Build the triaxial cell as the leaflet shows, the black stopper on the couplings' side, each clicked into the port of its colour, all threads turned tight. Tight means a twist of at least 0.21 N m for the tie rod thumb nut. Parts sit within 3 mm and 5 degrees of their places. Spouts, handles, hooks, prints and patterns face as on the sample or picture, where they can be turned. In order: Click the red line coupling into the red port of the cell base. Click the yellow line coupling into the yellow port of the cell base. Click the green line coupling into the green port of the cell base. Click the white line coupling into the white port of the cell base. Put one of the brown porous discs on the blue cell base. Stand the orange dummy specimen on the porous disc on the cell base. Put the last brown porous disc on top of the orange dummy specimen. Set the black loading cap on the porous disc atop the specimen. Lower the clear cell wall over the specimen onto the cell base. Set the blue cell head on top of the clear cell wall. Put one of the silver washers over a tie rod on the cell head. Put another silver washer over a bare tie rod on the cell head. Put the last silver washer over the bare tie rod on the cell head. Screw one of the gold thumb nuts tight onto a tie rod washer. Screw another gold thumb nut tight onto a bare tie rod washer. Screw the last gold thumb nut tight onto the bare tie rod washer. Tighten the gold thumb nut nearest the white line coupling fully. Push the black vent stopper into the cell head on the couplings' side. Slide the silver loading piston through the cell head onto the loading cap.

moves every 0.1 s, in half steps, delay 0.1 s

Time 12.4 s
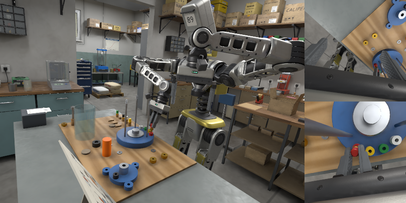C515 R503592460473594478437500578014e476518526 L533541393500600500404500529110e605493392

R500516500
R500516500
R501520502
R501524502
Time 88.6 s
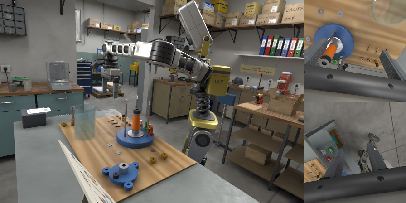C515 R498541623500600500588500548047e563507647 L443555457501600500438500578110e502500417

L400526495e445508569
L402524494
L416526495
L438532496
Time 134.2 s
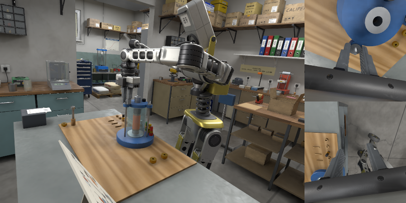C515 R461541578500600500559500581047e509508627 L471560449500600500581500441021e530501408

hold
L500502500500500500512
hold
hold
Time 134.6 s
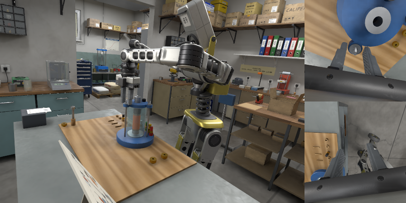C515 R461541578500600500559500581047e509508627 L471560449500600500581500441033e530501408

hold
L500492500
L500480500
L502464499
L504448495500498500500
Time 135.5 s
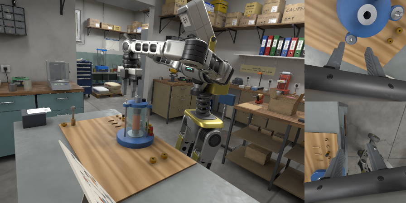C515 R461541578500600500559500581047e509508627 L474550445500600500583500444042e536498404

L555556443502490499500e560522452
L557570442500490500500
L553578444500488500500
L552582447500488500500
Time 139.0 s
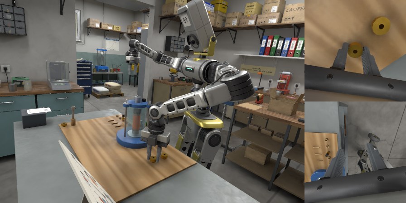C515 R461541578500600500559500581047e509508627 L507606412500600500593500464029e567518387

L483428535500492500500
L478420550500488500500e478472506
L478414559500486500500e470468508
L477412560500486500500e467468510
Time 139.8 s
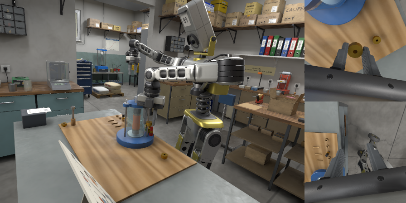C515 R461541578500600500559500581047e509507627 L498571433500600500598500481029e555506391

L477426552500488500500
L480440546500490500500
L483454539500490500500
L483464539500490500500
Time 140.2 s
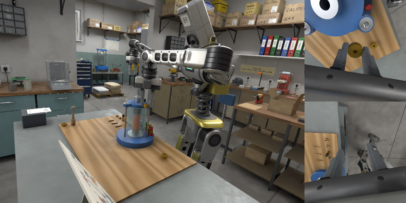C515 R461541578500600500559500581047e509508627 L494556444500600500599500489029e547499396

L479462551502488499500e460468535
L472456567500484500500
L465454580500482500500
L464456585500480500500
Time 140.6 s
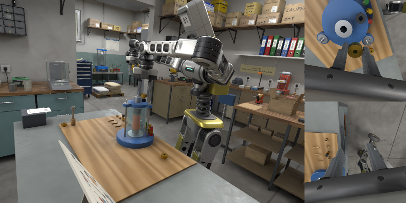C515 R461541578500600500559500581047e509508627 L489547456500600499600500500029e537492405

L467462579500482500500
L473470569501484502500
L479488551501488502500
L485504534500492500500
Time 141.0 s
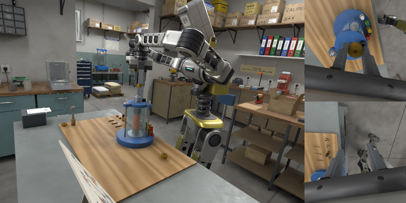C515 R461541578500600500559500581047e509508627 L482540472500600500599500513029e527487417

L493518516
L499522505
L500514500501500502500
hold
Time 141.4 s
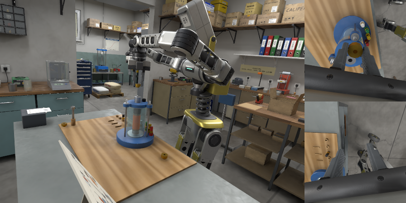C515 R461541578500600500559500581047e509508627 L481543475500600500599500515029e525489419

L500500500
hold
L500502500
L502512499
L502522499
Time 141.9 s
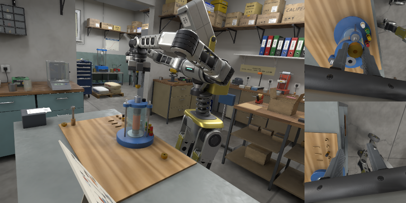C515 R461541578500600500559500581047e509508627 L481544475500600500599500515029e525489419

L501534497
L499540498
L500532500
L500522500
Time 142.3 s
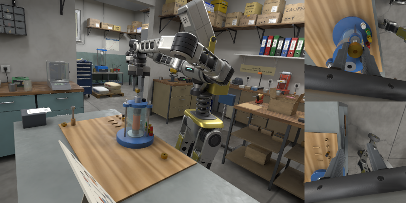C515 R461541578500600500559500581047e509508627 L481551475500600500599500515029e524492418

L500516500
L500516500
L500516500
L500514500
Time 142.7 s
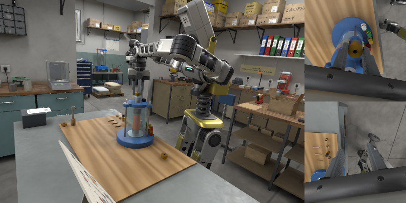C515 R461541578500600500559500581047e509508627 L481555475500600500599500515029e524494418

hold
hold
hold
L500502500500534500500
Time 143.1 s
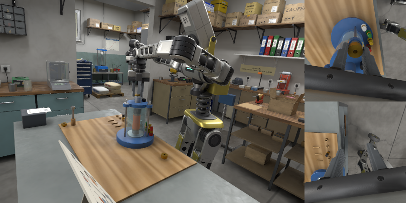C515 R461541578500600500559500581047e509508627 L481556475500600500599500515029e524494418

L500502500500570500500
L500502500500594500500
L500502500500606500500e497510499
L500502500500612500500
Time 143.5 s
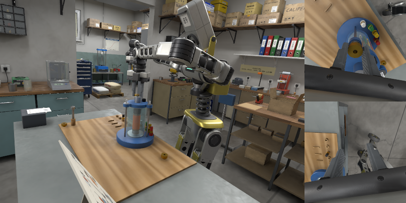C515 R461541578500600500559500581047e509508627 L481556475500600500589500454029e523497417

L500502500500614500500
L500502500500614500500
L500502500500612500500
L500502500500612500500
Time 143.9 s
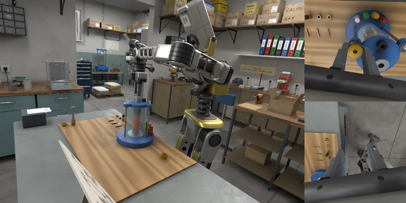C515 R461541578500600500559500581047e509508627 L481556475500600500526500403029e523500416

L500502500500612500500
L500502500500612500500e497506502
L500502500500614500500
L500502500500614500500
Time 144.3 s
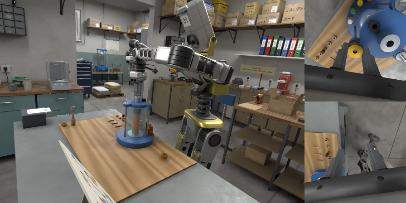C515 R461541578500600500559500581047e509508627 L481556475500600500446500416029e522502416

L500502500500612500500
L500502500500612500500
L500502500500612500500
L500502500500612500500
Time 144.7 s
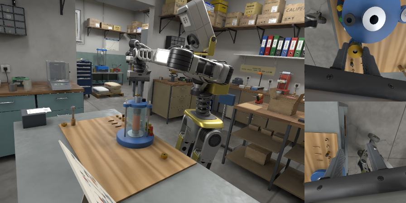C515 R461541578500600500559500581047e509508627 L481556475500600500401500483029e522505416

L500502500500612500500e498504501
L500502500500612500500
L500502500500612500500
L500502500500612500500
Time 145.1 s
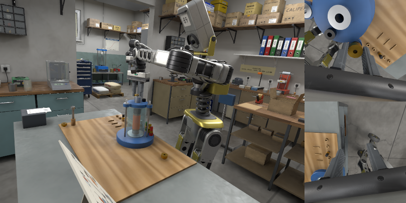C515 R461541578500600500559500581047e509507627 L481556475500600500421500561029e522506416

L500502500500612500500
L500502500500612500500
L500502500500614500500
L500502500500614500500
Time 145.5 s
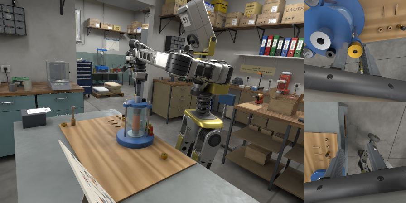C515 R461541578500600500559500581047e509507627 L481556475500600500492500600029e521508416

L500502500500610500500e500502500
L500502500500600500500
L500502500500584500500
L500502500500550500500
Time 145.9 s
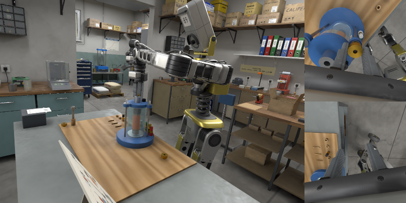C515 R461541578500600500559500581047e509508627 L481557475500600500561500579029e521509416

L500502500500518500500
hold
hold
L500502500500456500510
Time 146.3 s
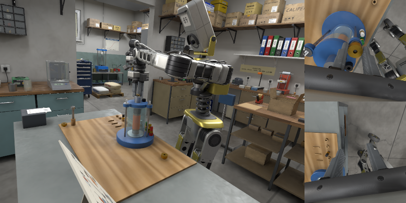C515 R461541578500600500559500581047e509507627 L481557475500600500567500574029e521509416

L500502500500412500508
L500502500500392500500
L500500500500390500500
L500500500500388500500e503486498
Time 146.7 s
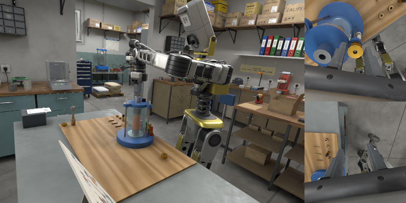C515 R461541578500600500559500581047e509508627 L481557475500600500502500600037e521509416

L500500500500388500500
L500498500500388500500
L500500500500388500500
L500500500500388500500
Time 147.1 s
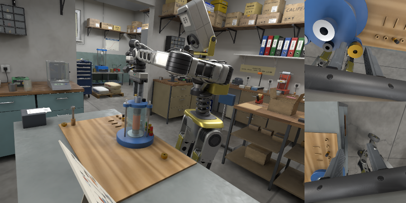C515 R461541578500600500559500581047e509508627 L481557475500600500428500569037e522507416

L500500500500388500500
L500500500500388500500
L500500500498388501500e501488502
L500500500498388501500
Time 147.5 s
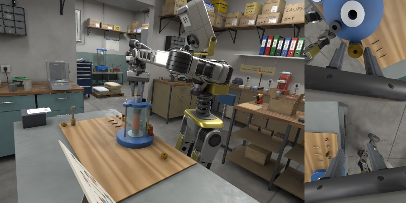C515 R461541578500600500559500581047e509508627 L481557475500600500400500493037e522505416

L500500500500388500500
L500500500500388500500
L500500500500388500500e504482500
L500500500501388502500
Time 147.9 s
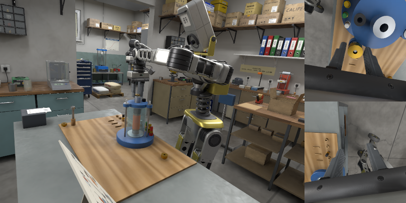C515 R461541578500600500559500581047e509508627 L481557475501600500438500422037e522502416

L500500500500388500500
L500500500500388500500
L500500500498388501500
L500500500498388501500
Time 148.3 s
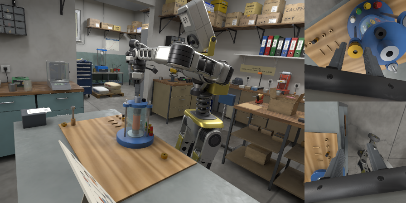C515 R461541578500600500559500581047e509508627 L481557475500600500516500401037e523500416

L500498500500388500500
L500500500500388500500
L500500500500388500500
L500500500500388500500e504482502
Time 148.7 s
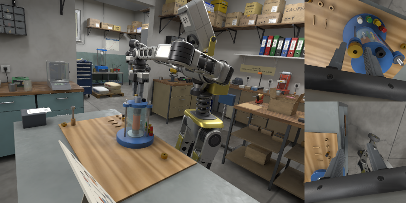C515 R461541578500600500559500581047e509508627 L481557475500600500584500445037e523498417

L500500500500388500500
L500500500500390500500
L500500500500400500500
L500500500500438500500
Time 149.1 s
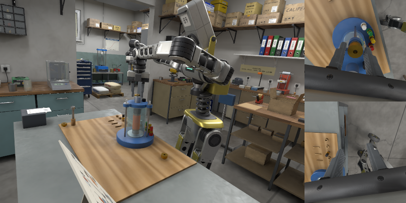C515 R461541578500600500559500581047e509508627 L481557475500600500598500521037e524495418

L500500500500478500500
hold
hold
L500500500500544500482
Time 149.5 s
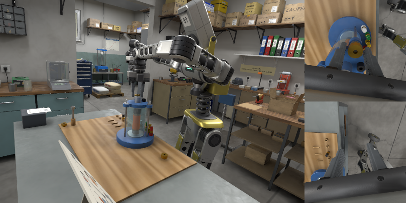C515 R461541578500600500559500581047e509508627 L481557475500600500595500531037e524494418

L500500500500586500500
L500500500500606500500
L500500500500610500500
L500500500500612500500e499508498
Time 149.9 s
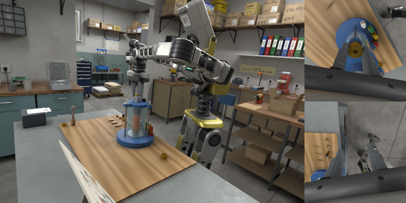C515 R461541578500600500559500581047e509508627 L481557475500600500592500461028e523497417

L500500500500612500500
L500500500500612500500
L500500500500612500500
L500500500500612500500
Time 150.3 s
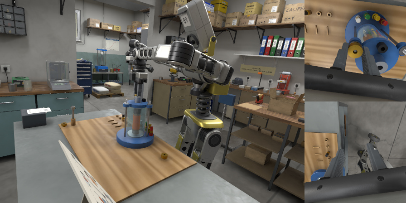C515 R461541578500600500559500581047e509508627 L481557475500600500533500406028e523500416

L500500500500612500500
L500500500500614500500
L500500500499614498500
L500500500499612498500e498504501
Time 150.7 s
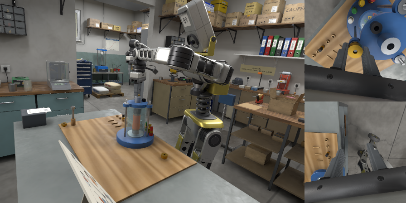C515 R461541578500600500559500581047e509508627 L481557475500600500452500412028e522503416

L500500500500612500500
L500500500500612500500
L500500500500612500500
L500500500500612500500
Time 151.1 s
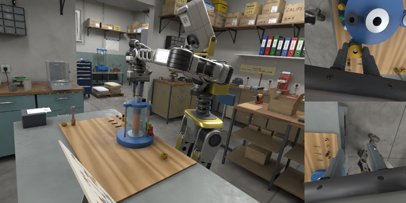C515 R461541578500600500559500581047e509508627 L481557475500600500403500476028e522505416

L500500500500612500500
L500500500500612500500
L500500500500612500500e500502500
L500500500500612500500
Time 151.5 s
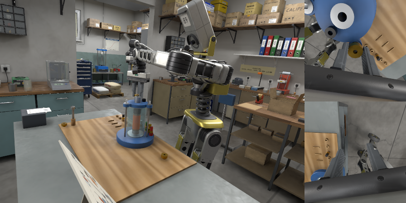C515 R461541578500600500559500581047e509508627 L481557475500600500416500555028e522506416

L500502500500612500500
L500502500500612500500
L500502500499612498500
L500502500499612498500
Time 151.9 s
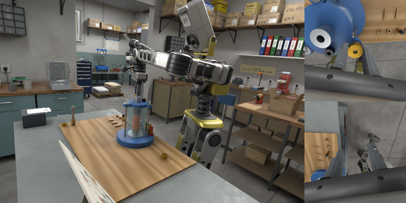C515 R461541578500600500559500581047e509508627 L481557475500600500484500599028e521508416

L500502500500612500500
L500502500500610500500
L500502500500600500500e500500500
L500502500500562500500
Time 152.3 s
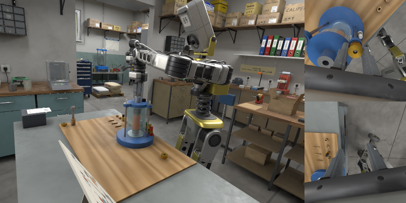C515 R461541578500600500559500581047e509508627 L481557475500600500559500581028e521510416

L500500500500524500500
hold
hold
L500500500500456500510
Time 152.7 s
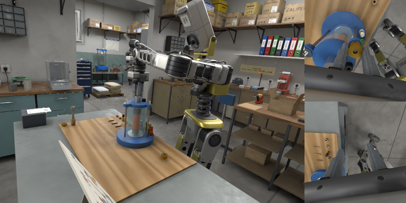C515 R461541578500600500559500581047e509508627 L481557475500600500567500574028e521509416

L500500500500412500509
L500500500500392500500
L500500500500390500500
L500500500500388500500
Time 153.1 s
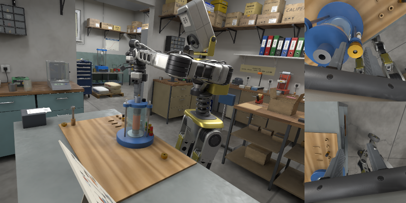C515 R461541578500600500559500581047e509508627 L481557475500600500502500600037e521509416

L500500500500388500500e502490499
L500500500500388500500
L500500500500388500500
L500500500500388500500
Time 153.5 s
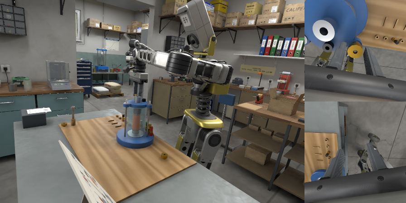C515 R461541578500600500559500581047e509507627 L481557475500600500427500569037e522507416

L500500500500388500500
L500500500500388500500e503484501
L500500500500388500500
L500500500500388500500
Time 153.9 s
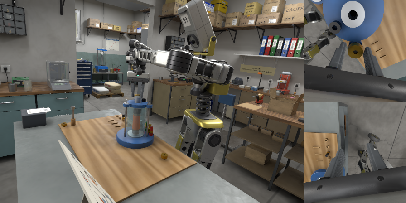C515 R461541578500600500559500581047e509508627 L481557475500600500400500493037e522505416

L500500500500388500500
L500500500498388501500
L500500500498388501500
L500500500500388500500
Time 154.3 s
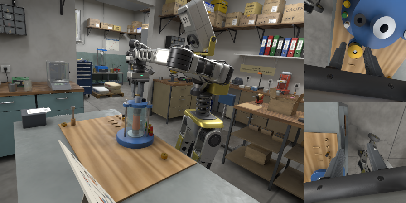C515 R461541578500600500559500581047e509508627 L481557475500600500438500421037e522503416

L500500500500388500500
L500500500500388500500e503486501
L500500500500388500500
L500500500500388500500
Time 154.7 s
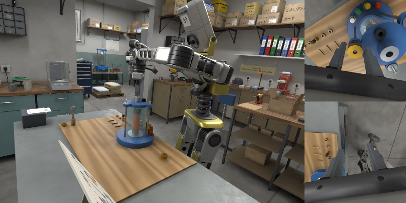C515 R461541578500600500559500581047e509508627 L481557475500600500516500401037e523501416

L500500500500388500500
L500498500498388501500
L500500500498388501500e503480505
L501500502500388500500
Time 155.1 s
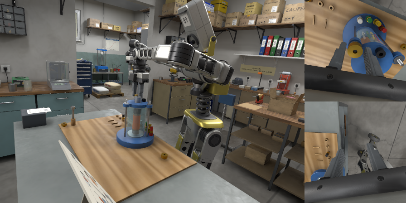C515 R461541578500600500559500581047e509508627 L481557475500600500584500445037e523498417

L500500500500388500500
L500500500500392500500
L500500500500402500500
L500500500500438500500
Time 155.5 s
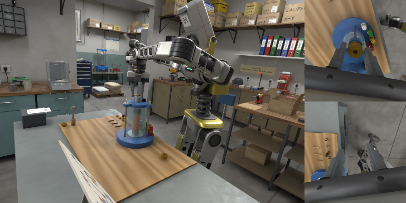C515 R461541578500600500559500581047e509508627 L481557475500600500598500521037e524495418

L500500500500476500500
hold
hold
L500500500500544500482
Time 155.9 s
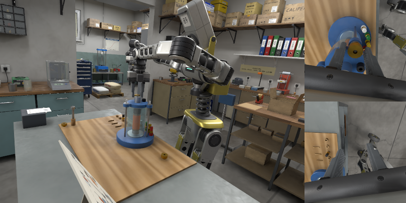C515 R461541578500600500559500581047e509508627 L481557475500600500595500531037e524495418

L500500500500588500500
L500500500500608500500
L500500500500610500500e498510497
L500500500500612500500
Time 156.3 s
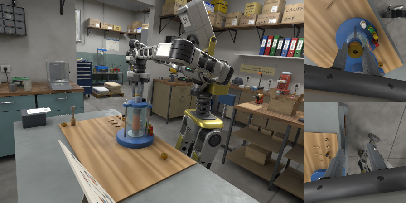C515 R461541578500600500559500581047e509508627 L481557475500600500592500461029e523497417

L500502500500612500500
L500502500500612500500
L500502500500612500500
L500502500500612500500
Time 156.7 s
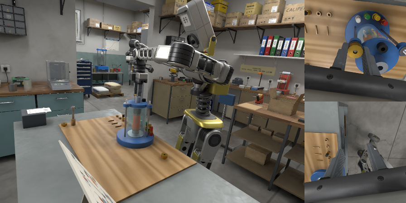C515 R461541578500600500559500581047e509507627 L481557475500600500533500406029e523500416

L500502500499612498500
L500502500499612498500e498506501
L500502500500614500500
L500502500500614500500
